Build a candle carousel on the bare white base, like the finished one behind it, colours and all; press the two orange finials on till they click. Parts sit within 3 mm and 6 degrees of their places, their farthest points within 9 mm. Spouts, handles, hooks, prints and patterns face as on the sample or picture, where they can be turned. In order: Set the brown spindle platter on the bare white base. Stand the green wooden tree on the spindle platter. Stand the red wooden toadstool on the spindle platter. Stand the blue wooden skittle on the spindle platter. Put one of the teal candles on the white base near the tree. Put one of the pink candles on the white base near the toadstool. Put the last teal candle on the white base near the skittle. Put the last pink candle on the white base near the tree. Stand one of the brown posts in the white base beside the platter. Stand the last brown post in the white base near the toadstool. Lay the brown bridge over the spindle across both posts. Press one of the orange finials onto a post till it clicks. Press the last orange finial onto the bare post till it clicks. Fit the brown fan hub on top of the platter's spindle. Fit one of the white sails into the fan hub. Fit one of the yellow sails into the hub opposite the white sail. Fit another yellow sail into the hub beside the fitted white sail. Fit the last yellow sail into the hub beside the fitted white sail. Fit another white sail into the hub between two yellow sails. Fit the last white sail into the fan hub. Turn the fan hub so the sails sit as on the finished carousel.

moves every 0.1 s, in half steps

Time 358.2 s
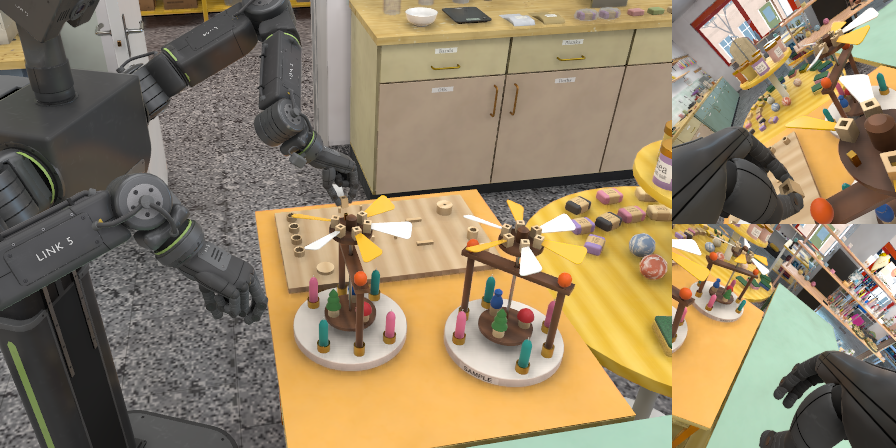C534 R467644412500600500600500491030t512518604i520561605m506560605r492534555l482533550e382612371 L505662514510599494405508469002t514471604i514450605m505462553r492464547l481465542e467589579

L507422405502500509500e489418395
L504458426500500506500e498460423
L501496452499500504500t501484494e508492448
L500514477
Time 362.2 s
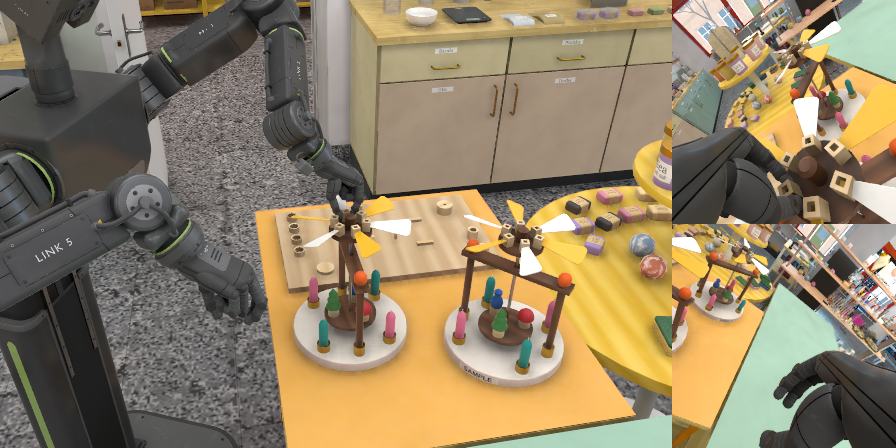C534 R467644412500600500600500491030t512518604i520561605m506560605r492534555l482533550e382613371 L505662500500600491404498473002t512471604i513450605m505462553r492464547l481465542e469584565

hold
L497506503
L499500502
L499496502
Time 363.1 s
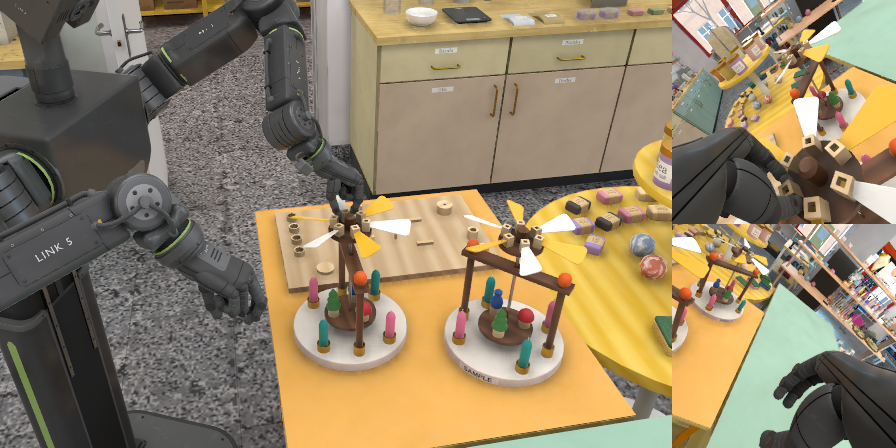C534 R467644412500600500600500491030t512518604i520561605m506560605r492534555l482533550e382613371 L505661500500600491404497473003t513471604i513450605m505462553r492464547l481465542e469584565

L499498502500492500500t502487495
L499498502500486500500i502512496e502494484
L498500501500486500500t502488496
hold
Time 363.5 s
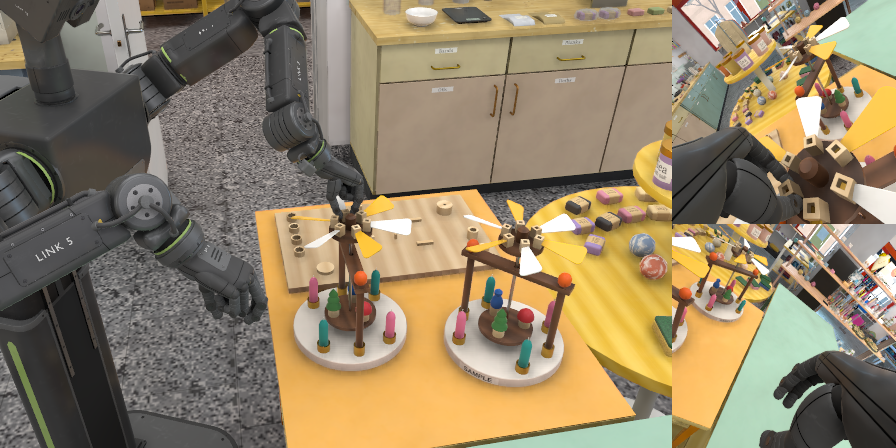C534 R467644412500600500600500491030t512518604i520561605m506560605r492534555l482533550e382612371 L505661500500600491406497467003t513471604i513450605m505462553r492464547l481465542e469584564

hold
Li502512496
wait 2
L499498502t501494498i501506498
Lt500501500i500501500
L499496502i500499500
Lt500501500i500498500
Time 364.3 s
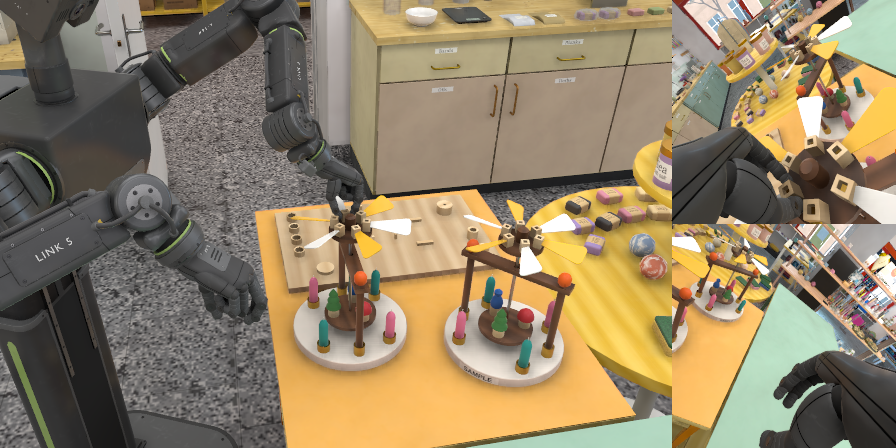C534 R467644412500600500600500491030t512518604i520561605m506560605r492534555l482533550e382612371 L505661500500600491406497466005t512473604i513448606m505462553r492464547l481465542e469583563

L499496504t500502500i500498500
Li499498500
Lt500502500
Li500498500m500500503r500501501l500500501
Lt500501500m500501506r500502505l501502504
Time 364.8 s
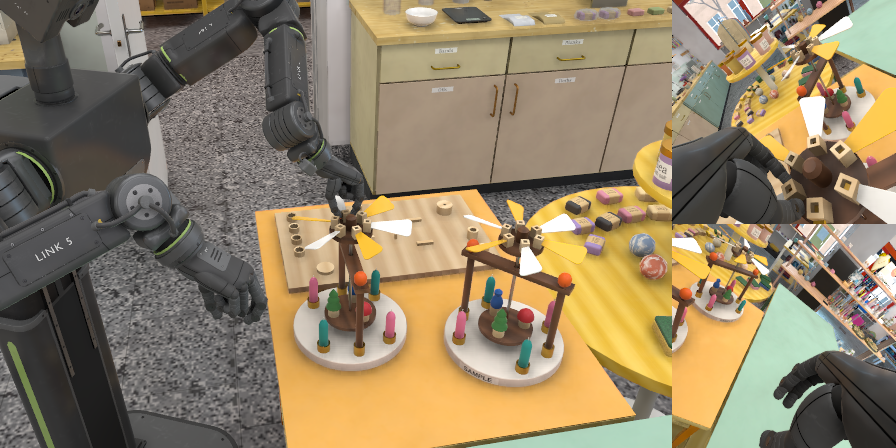C534 R467644412500600500600500491030t512518604i520561605m506560605r492534555l482533550e382612371 L505661500500600491406497466008t512475604i513446606m505462553r492464547l481465542e469583564

Lt500501500m500501504r500501504l500501503
L498490501m500501505r500501506l501502505
L498472501m500500504
L498456501m500500504r500501504l500500503
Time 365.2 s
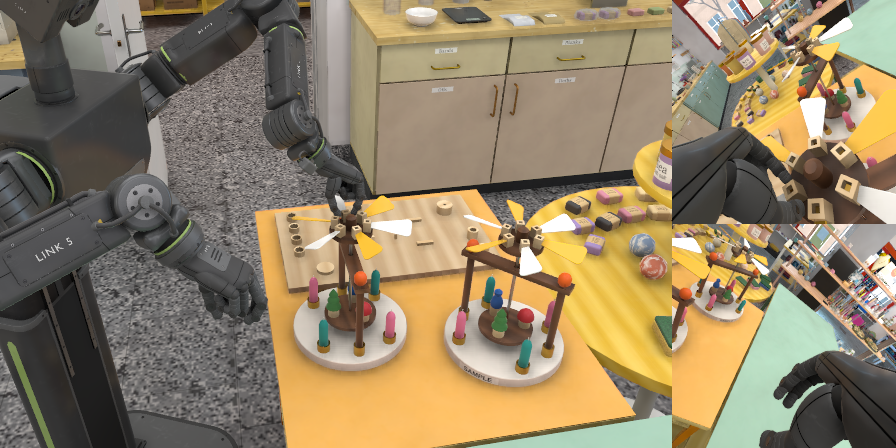C534 R467644412500600500600500491030t512518604i520561605m506560605r492534555l482533550e382612371 L505660500500600491406497466009t512476604i513445606m506464560r492466553l482467548e469583564

L498448501l500500501
L498456501m500500502l500500502
hold
hold
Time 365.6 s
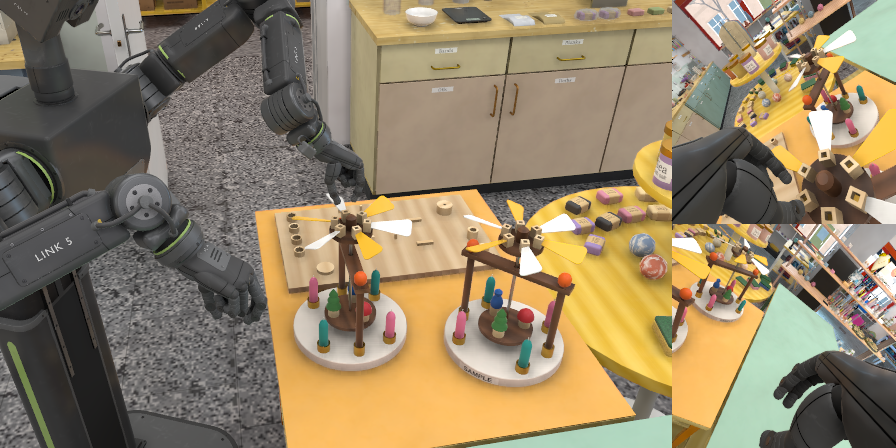C534 R467644412500600500600500491030t512518604i520561605m506560605r492534555l482533550e382612371 L505653500501600491406497466009t512476604i513445606m506463562r492467555l482467550e467580565

hold
hold
L497498503
L497498503t500504501i500495501m499500503
Lt500514502i500486501m499497517
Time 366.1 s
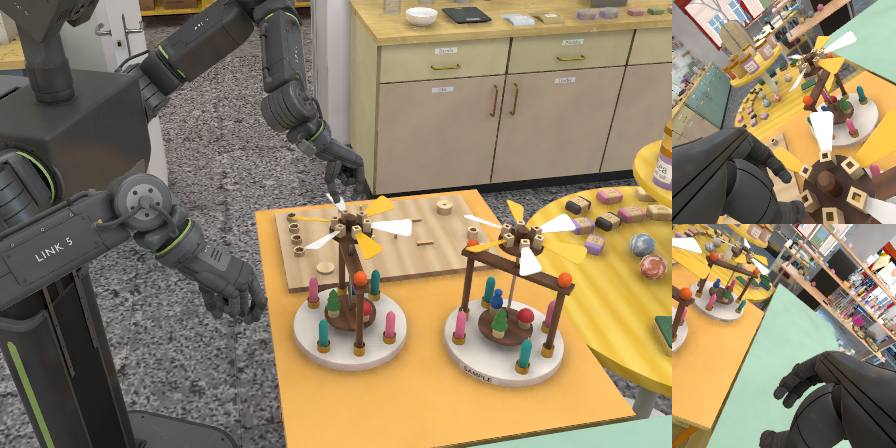C534 R467644412500600500600500491030t512518604i520561605m506560605r492534555l482533550e382612371 L505652500500600491406497466012t512478605i513442606m505464564r492467555l482467550e467580566

Lt500526501i502475500m498480535
Lt501528499i505472498m498453538
Lt501523497m501455525
Li505490498m502465508
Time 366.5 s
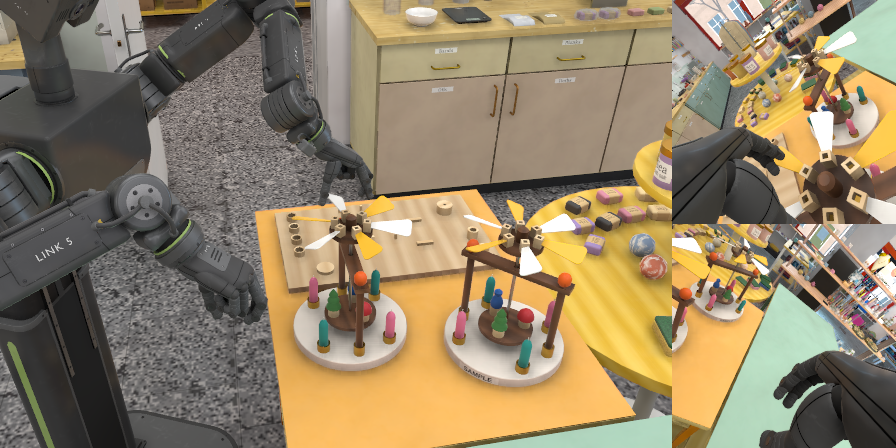C534 R467644412500600500600500491030t512518604i520561605m506560605r492534555l482533550e382612371 L505652500500600491406497466078t513507604i517413605m504421605r492467555l482467550e467580566

Lm502484500
hold
L499498502500502500500i501499500
L500496500500510500500
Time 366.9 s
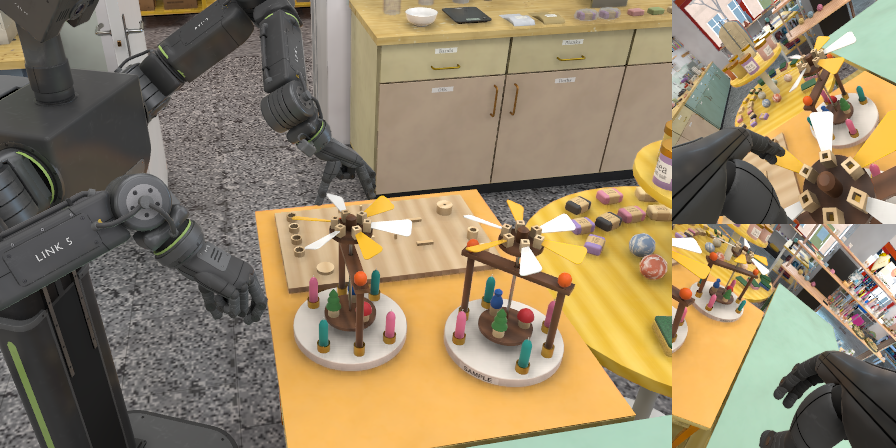C534 R467644412500600500600500491030t512518604i520561605m506560605r492534555l482533550e382612371 L505652500500600491406497467081t513511603i520411604m505411605r492467555l482467550e467580566

L501492496500524500500e495498511
L500494494502542499500
L501496490503560497500
L502500486503572497500
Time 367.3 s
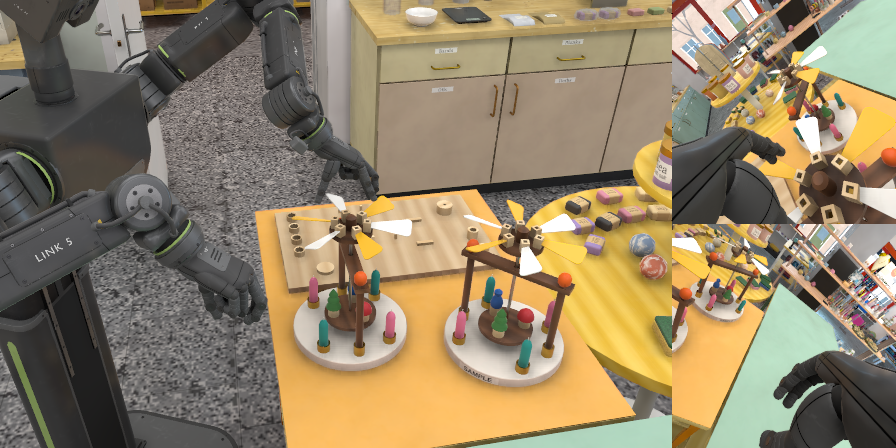C534 R467644412500600500600500491030t512518604i520561605m506560605r492534555l482533550e382612371 L506652499499600493400498490081t513511603i520411604m505411605r492467555l482467550e466580569

L504502485504578495500
L505504483504580495500e507542543
L505504483504580495500e508544539
L505504483504578495500
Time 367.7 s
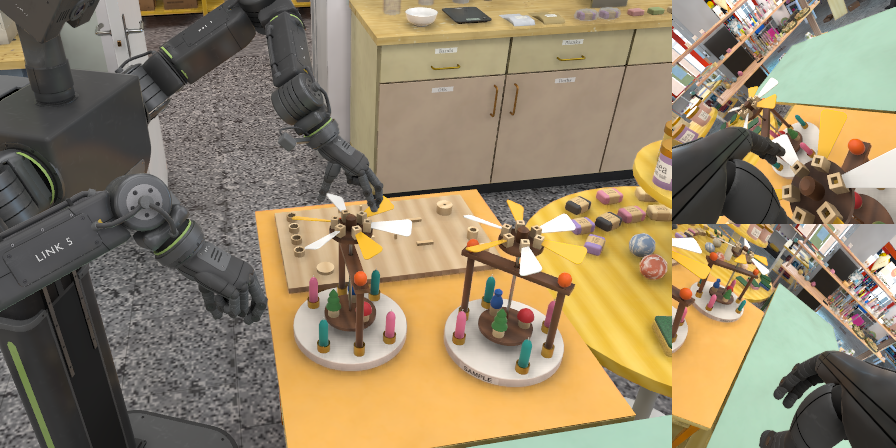C534 R467644412500600500600500491030t512518604i520561605m506560605r492534555l482533550e382613371 L507652495498600496406500534081t513511603i520411604m505411605r492467555l482467550e466586576

L504504485504574495500
L503506488502564494500
L500508492499550496500
L501506498499530496500
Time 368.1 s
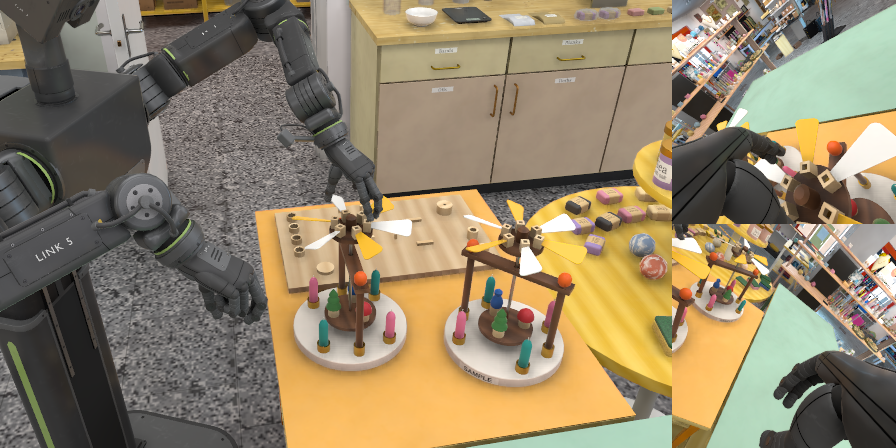C534 R467644412500600500600500491030t512518604i520561605m506560605r492534555l482533550e382613371 L507653493500600497423502564081t513511603i520411604m505411605r492467555l482467550e467591580

hold
hold
L498500501500502500500
hold
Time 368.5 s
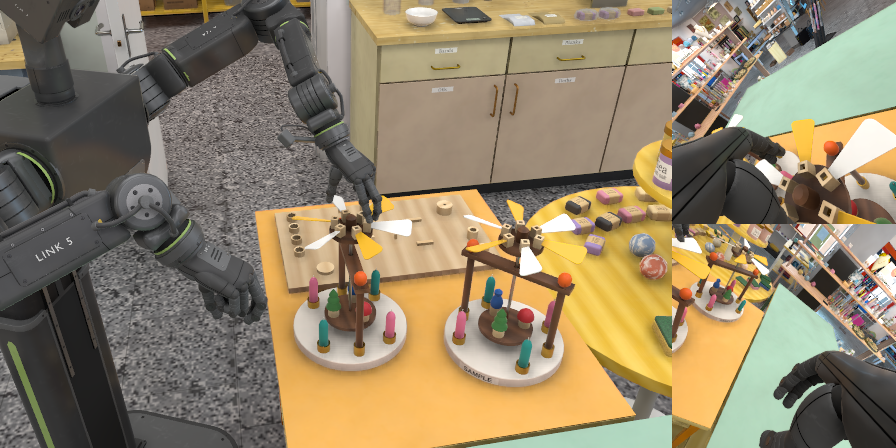C534 R467644412500600500600500491030t512518604i520561605m506560605r492534555l482533550e382613371 L508654493501600497426502567081t513511603i520411604m505411605r492467555l482467550e467592580

hold
hold
L498512499
L498526499499500502500
L498536499
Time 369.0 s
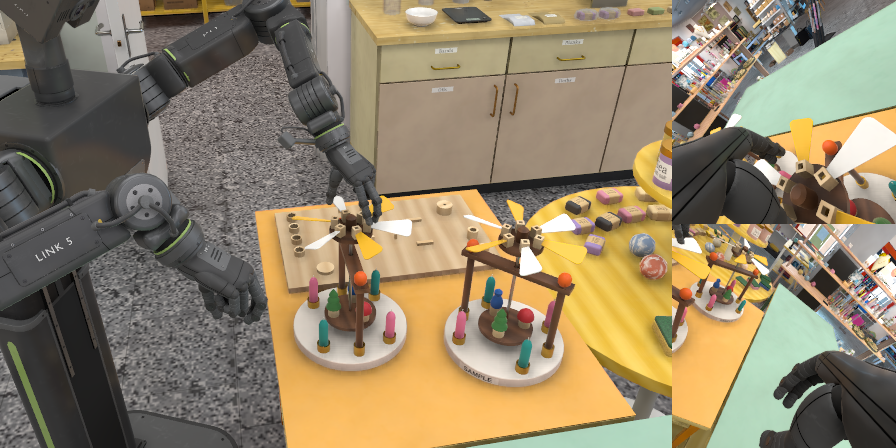C534 R467644412500600500600500491030t512518604i520561605m506560605r492534555l482533550e382613371 L508655493500600497426502567081t513511603i520411604m505411605r492467555l482467550e468593580

L498538499
L498538499e511512491
L498534499e509510490
L498524501
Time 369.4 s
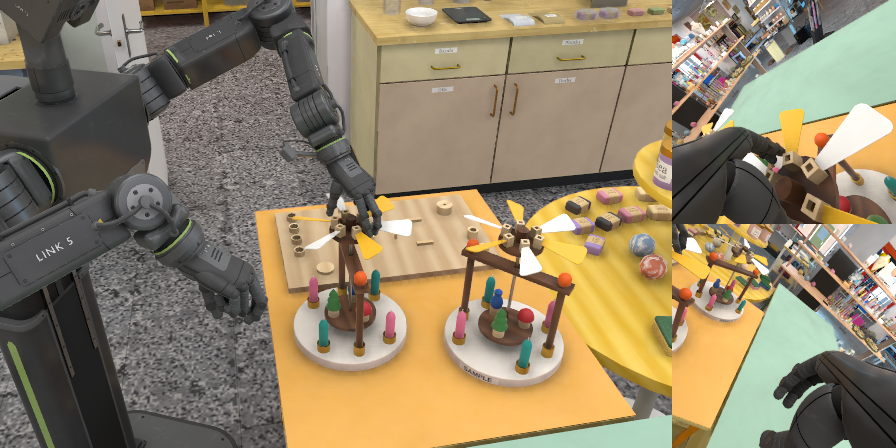C534 R467644412500600500600500491030t512518604i520561605m506560605r492534555l482533550e382612371 L508662493499600497426501567081t513511603i520411604m505411605r492467555l482467550e470595579

hold
L498504501
hold
L498500501
hold
Lt499495501i500505501m500505500
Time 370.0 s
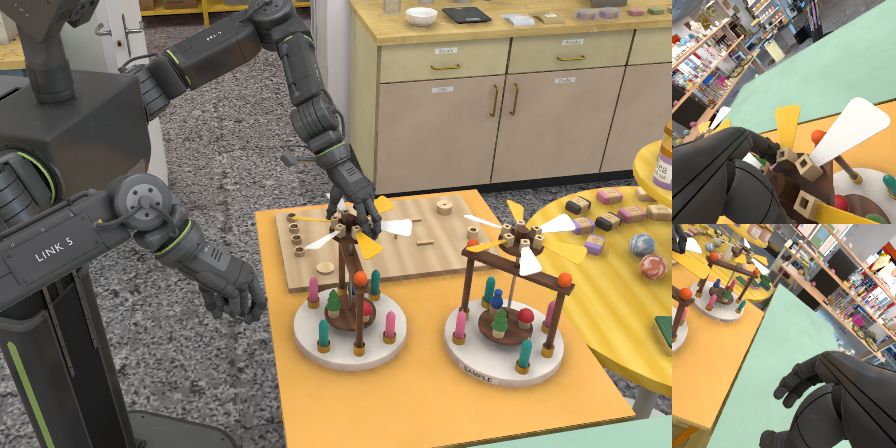C534 R467644412500600500600500491030t512518604i520561605m506560605r492534555l482533550e382613371 L508664493500600497426502567081t513511603i520411604m505411605r492467555l482467550e470595579

L498500501
L498502501t500495501i500505500m500506500
Lt500494500i500501499m500505500
L498502501t500494501i500496499m500502500
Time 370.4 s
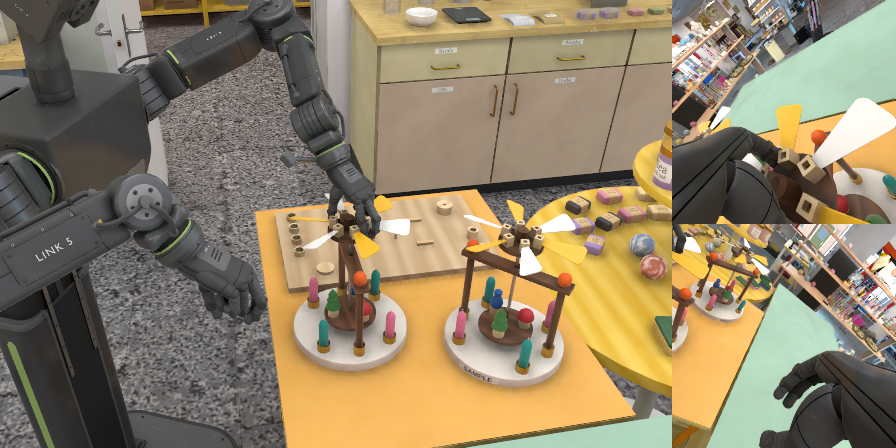C534 R467644412500600500600500491030t512518604i520561605m506560605r492534555l482533550e382613371 L508664493500600497426502567076t513507604i520418607m505417605r492467555l482467550e470596579

L498504501t500486502i499500500m500504500r500499498l500500498
Lt501481502i500505501m500507500r500500497l501500498
Lt501482502i500509502m500509501
Lt501482501i500511502m500511500r500500498l501500498
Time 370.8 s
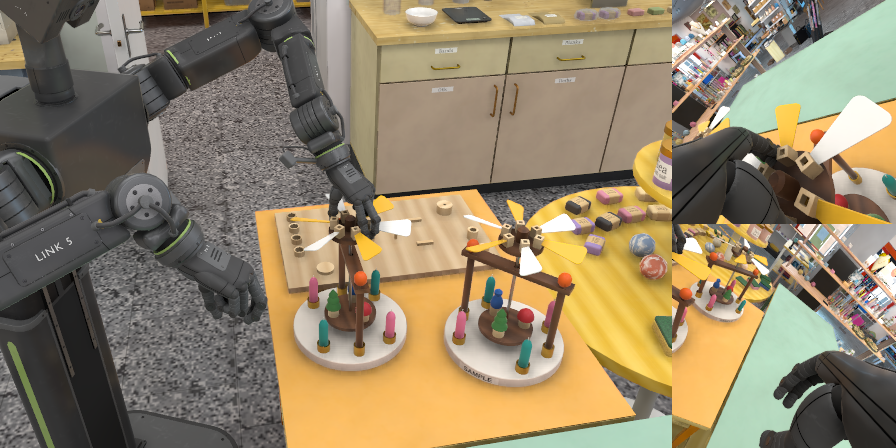C534 R467644412500600500600500491030t512518604i520561605m506560605r492534555l482533550e382613371 L507664493500600497426502567073t512503605i520416606m505417605r492466553l483467548e470596578

L499502502r500500498
Lr500500498l500500498
Lt501481501r500500498l500500498
hold
L499502502500502500500r500500498l500500498
L499502502502506501500
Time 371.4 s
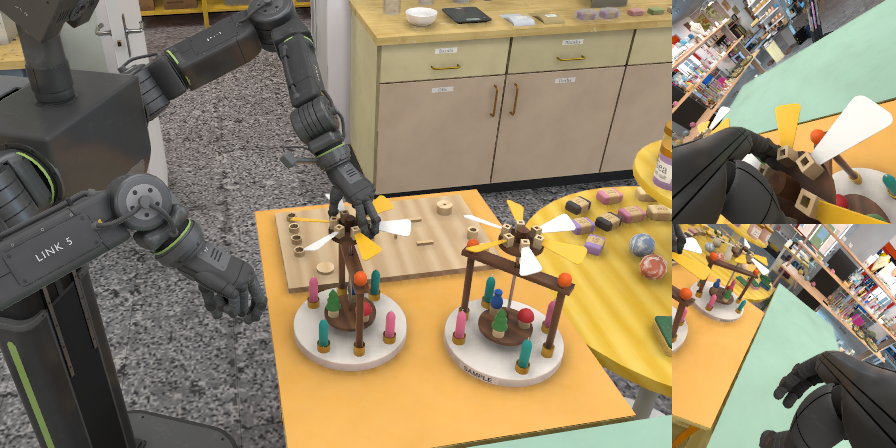C534 R467644412500600500600500491030t512518604i520561605m506560605r492534555l482533550e382613371 L508664493500600497426502567073t513503605i520417606m505418605r492467549l482467545e470596578

L499502502502510501500
L499500502501514502500i499509501r499499499l500499499
L501500502501516502500
L501502502503516503500
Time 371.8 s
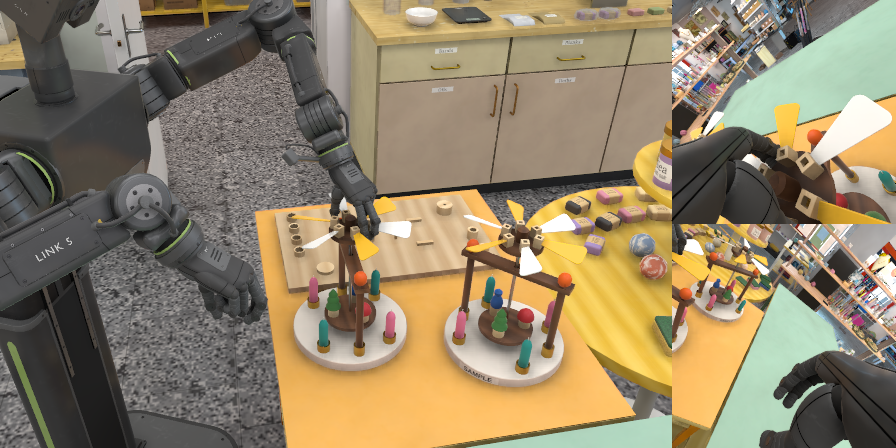C534 R467644412500600500600500491030t512518604i520561605m506560605r492534555l482533550e382613371 L508664493498600498431500573072t513503605i520418606m505419605r491466548l482466544e470596579

L501502502503514503500
L499502502501510502500r500499499l500499499
hold
hold
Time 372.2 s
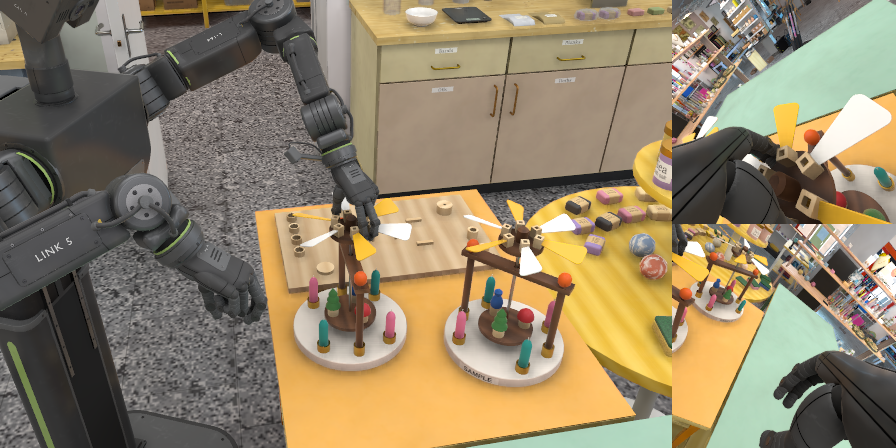C534 R467644412500600500600500491030t512518604i520561605m506560605r492534555l482533550e382613371 L508664493497600500435498576072t513503605i520418606m505419605r491465547l482465543e470596579

L499502504500502500500
hold
hold
hold
L498502501502502501500
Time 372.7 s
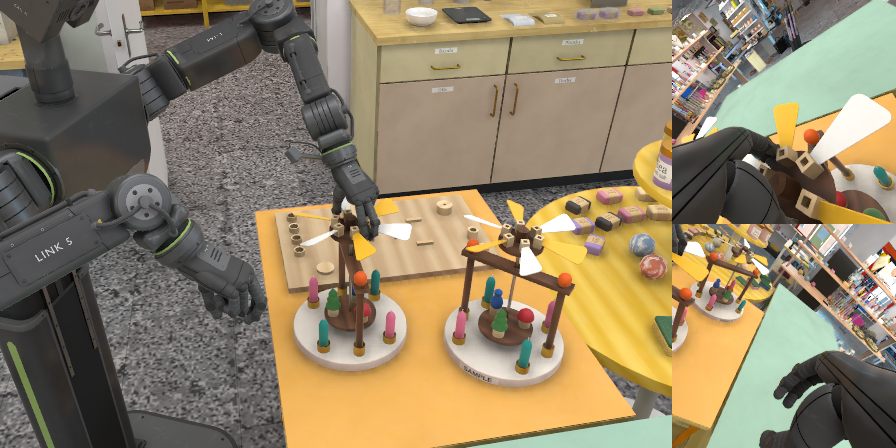C534 R467644412500600500600500491030t512518604i520561605m506560605r492534555l482533550e382613371 L508664493497600500436498577072t513503605i520418606m505419605r491465547l482465543e470597579

L498502501504502499500
L498502501506502500500
L498502501506502500500
L499502502504502499500
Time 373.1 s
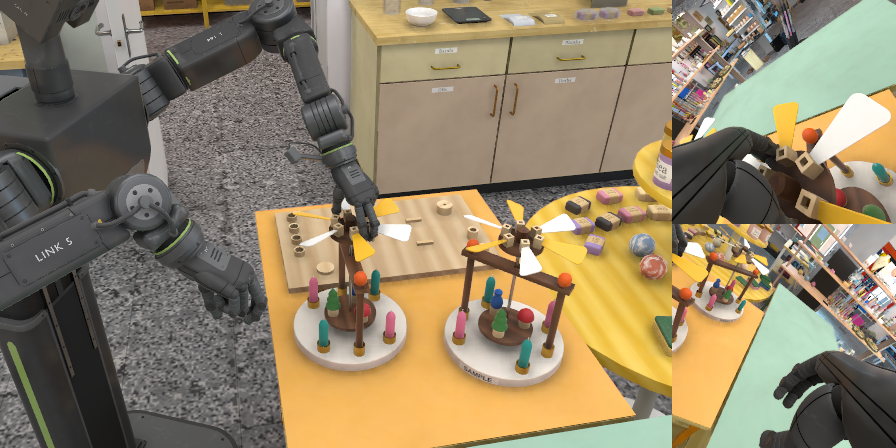C534 R467644412500600500600500491030t512518604i520561605m506560605r492534555l482533550e382613371 L508664493497600503437496577072t513503605i520418606m505419605r491465547l482465543e471596578

Lt499481501r500499499
hold
hold
L497502503501500498500
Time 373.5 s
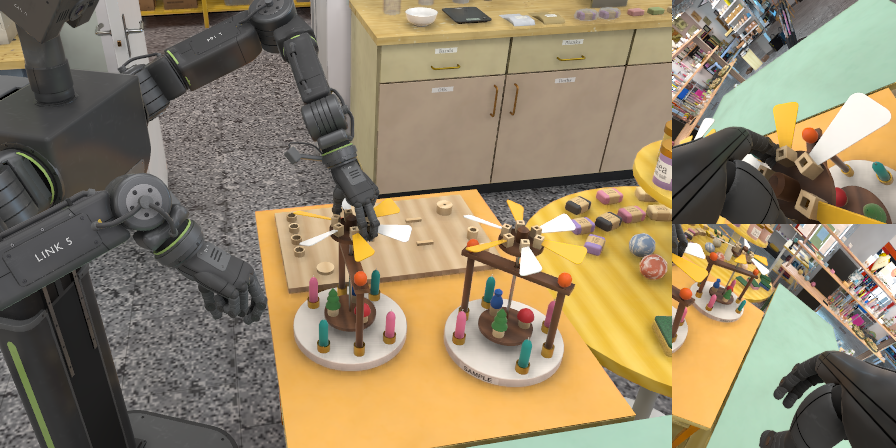C534 R467644412500600500600500491030t512518604i520561605m506560605r492534555l482533550e382613371 L508664493498600503437496578072t512503605i520418606m505419605r492464547l482465543e471596577

L497502503502500494500
hold
hold
hold
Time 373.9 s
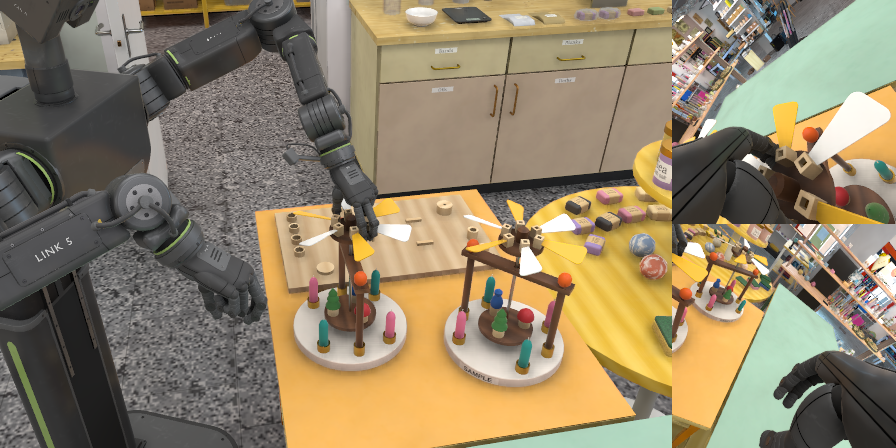C534 R467644412500600500600500491030t512518604i520561605m506560605r492534555l482533550e382613371 L508664493500600504437497578072t512503605i520418606m505419605r492464547l482465543e470596577

hold
Lt500486501i499507501m501507500
L499504504t500495501i500502501m500502501
Lt500501500i500499500m500499500
L499500504t500501500i500499500m500499500
L499492502t500501500i500499500m500498500
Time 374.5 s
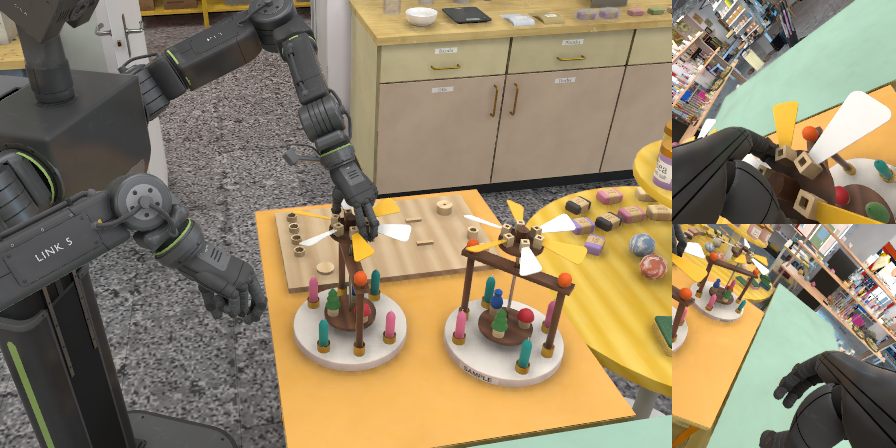C534 R467644412500600500600500491030t512518604i520561605m506560605r492534555l482533550e382613371 L508664493500600504437497578076t512505604i520416606m505417605r492464547l482465543e470596577

L498482501t500502500i500498500m500498500e497488497
L498470501t500505499i500497499m500493500r500501501l500500501e494482498
L498458501i500497499l501502502
L498448501r500500504l500502504
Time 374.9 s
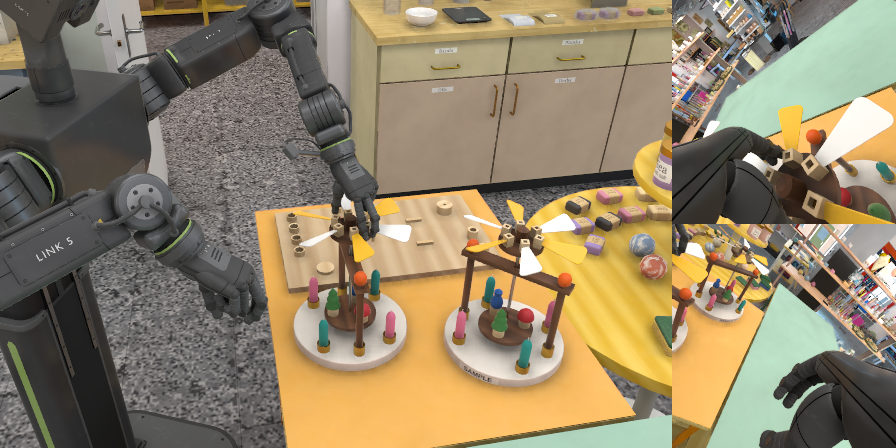C534 R467644412500600500600500491030t512518604i520561605m506560605r492534555l482533550e382612371 L508661493500600504437497578081t512509604i520414606m505411605r492465547l482466543e470593578

L498444501m500499500r500501504l500501503
L498456501i500498499r500501506l500500502
Ll501500501
Lr500500504l500500501
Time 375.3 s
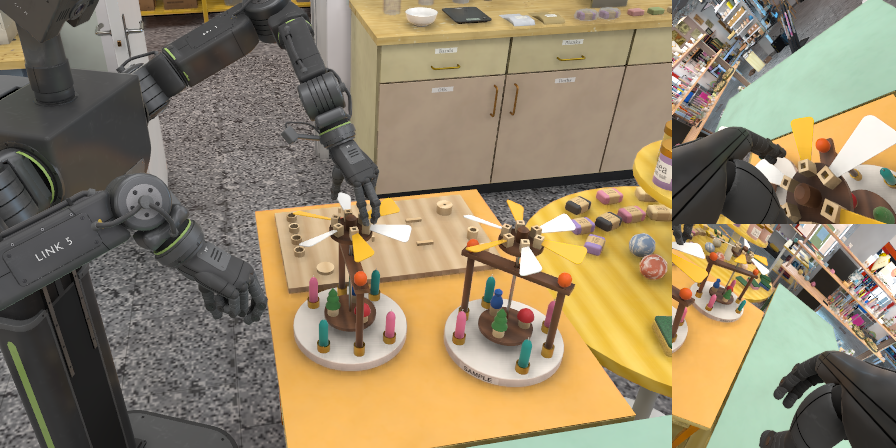C534 R467644412500600500600500491030t512518604i520561605m506560605r492534555l482533550e382612371 L508653493500600504437497578081t512511603i520414605m505410605r492466553l482467547e468591578

Lr500500502l500500501
Ll500500501
Ll500500501
L495492509l500500501
L490482522l500500501
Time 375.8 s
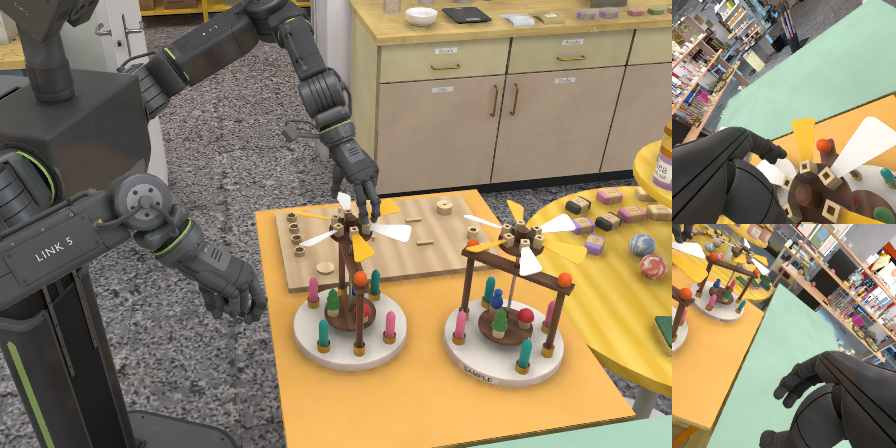C534 R467644412500600500600500491030t512518604i520561605m506560605r492534555l482533550e382612371 L508653493500600504437497578081t512511603i520415605m505410605r492466555l482467548e468591579

L478476550498496499500l501500502
L463478583498494499500e453504580
L452482613498492501500e437524607
L444484630498492501500e424550624
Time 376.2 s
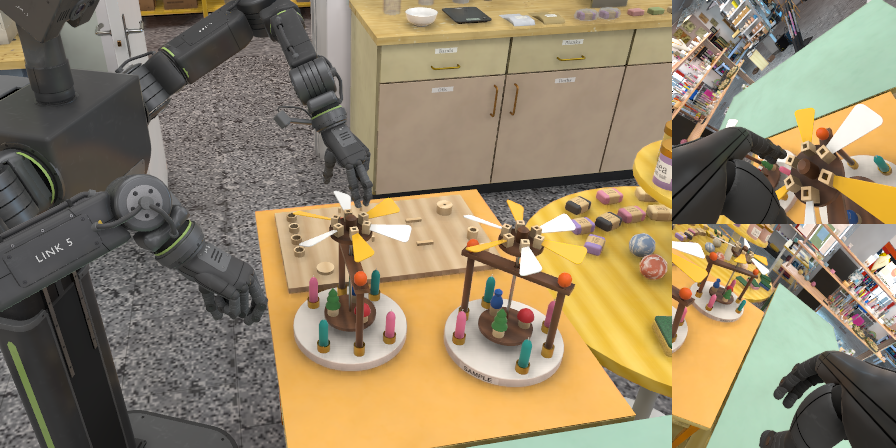C534 R467644412500600500600500491030t512518604i520561605m506560605r492534555l482533550e382612371 L504650504501600503435498576081t512511603i520415605m505410605r492466555l482467550e462592590

L440486637498492501500
L439488639498492501500
L440488637498494501500
L440488635498492501500
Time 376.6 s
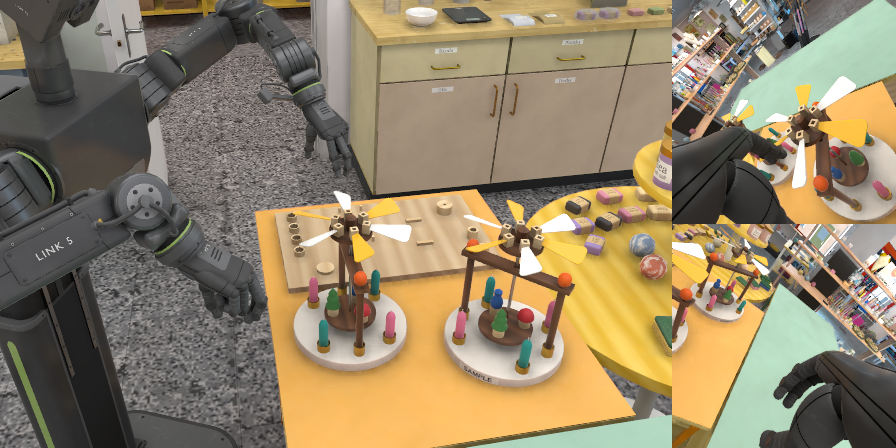C534 R467644412500600500600500491030t512518604i520561605m506560605r492534555l482533550e382613371 L495647526501600501432500573081t512511603i520415605m505410605r492466555l482467550e446604611

L444488622
L454490601499494502500
L466494572
L480498542
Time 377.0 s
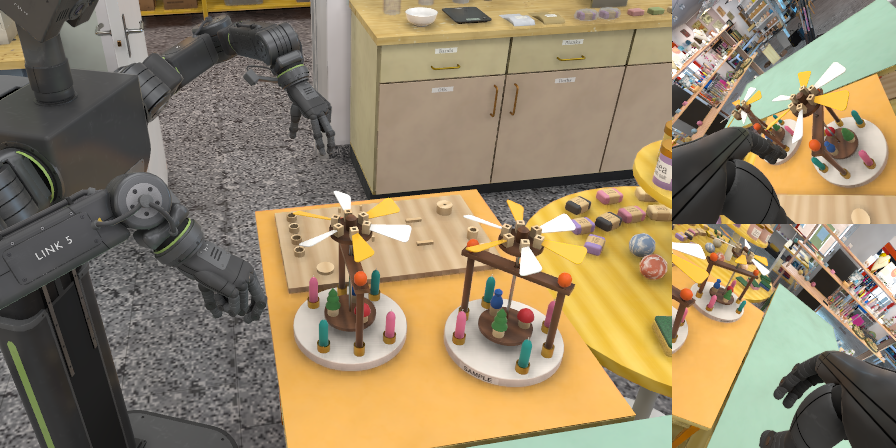C534 R467643412500600500600500491030t512518604i520561605m506560605r492534555l482533550e383612371 L487646543500600499429501571081t512511603i520415605m505410605r492466555l482467550e431620621

L491498518502498501500
hold
hold
hold
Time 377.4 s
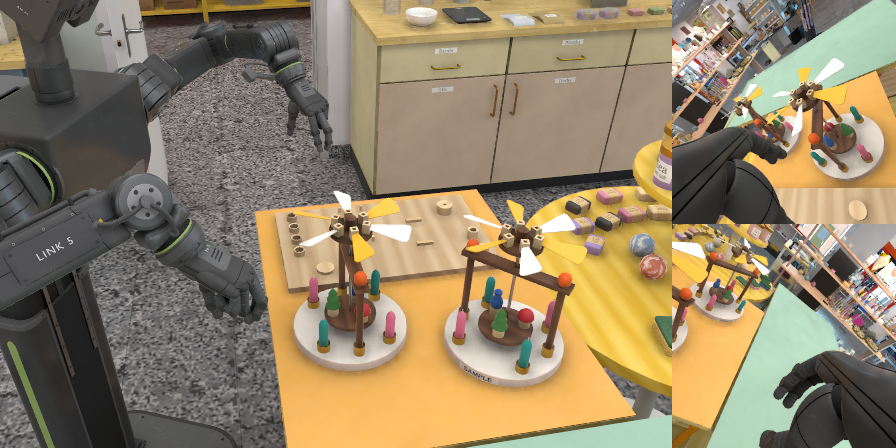C534 R467644412500600500600500491030t512518604i520561605m506560605r492534555l482533550e383612371 L486646545500600500429500570081t512511603i520415605m505410605r492466555l482467550e429622621

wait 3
L498498499
hold
hold
L496480501
L499462496
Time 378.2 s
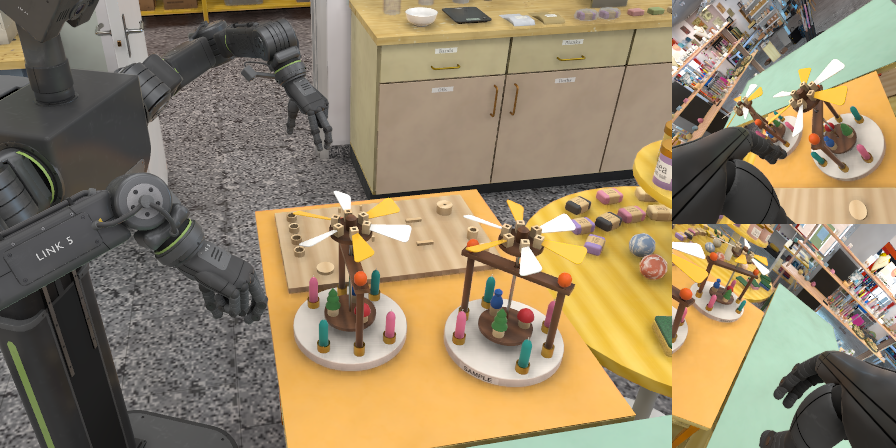C534 R467644412500600500600500491030t512518604i520561605m506560605r492534555l482533550e383612371 L486644545500600500428500570081t512511603i520415605m505410605r492466555l482467550e429621621

L506460477500502500500
L518472449500504500500
L531496417500506500500
L542516391499508502500e587408441
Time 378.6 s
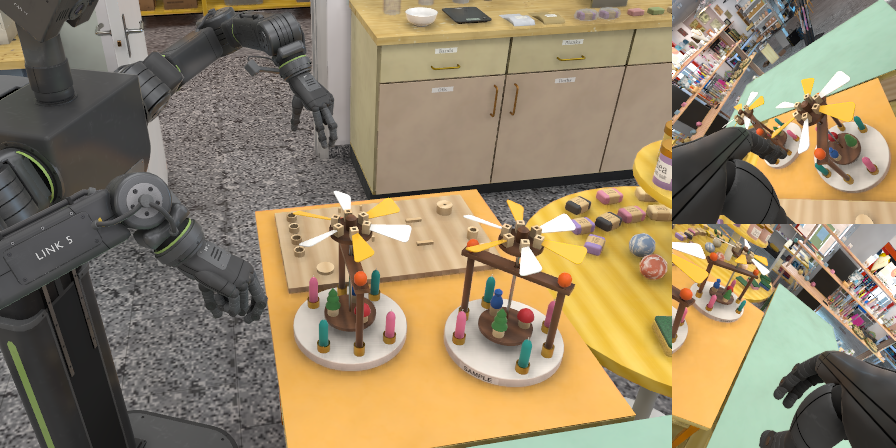C534 R467644412500600500600500491030t512518604i520561605m506560605r492534555l482533550e383612371 L490640537500600500430499571081t512511603i520415605m505410605r492466555l482467550e436613618

L548530376498508501500e595406424
L550534369498508499500e597410410
L550536369498506499500
L549536368498506499500
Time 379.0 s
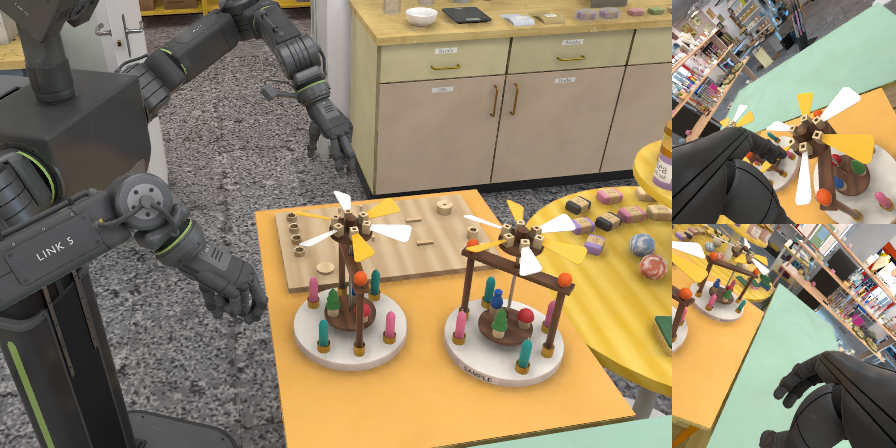C534 R467644412500600500600500491030t512518604i520561605m506560605r492534555l482533550e383612371 L498646516498600501433498574081t512511603i520415605m505410605r492466555l482467550e451599605

L550536369496506499500
L547538372496508499500
L540542393
L528548419498506499500e551504419
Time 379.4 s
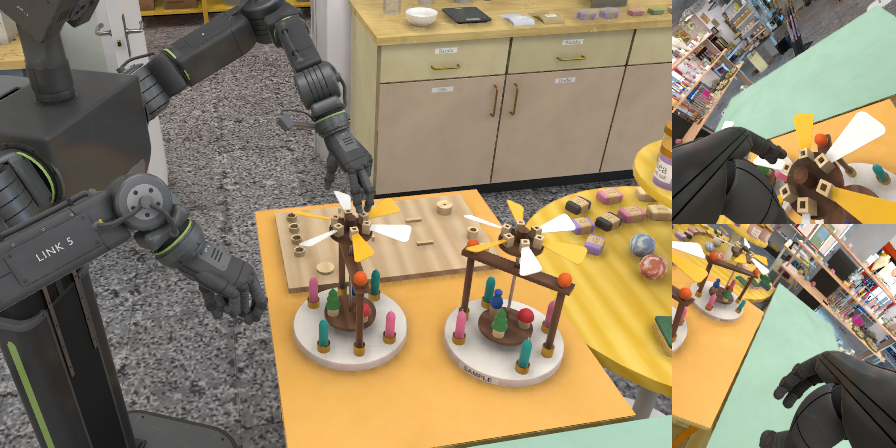C534 R467644412500600500600500491030t512518604i520561605m506560605r492534555l482533550e382612371 L506652497498600500436499577081t512511603i520415605m505410605r492466555l482467550e465594586

L515550452e533508447
L506550479
L502548494
L499544502
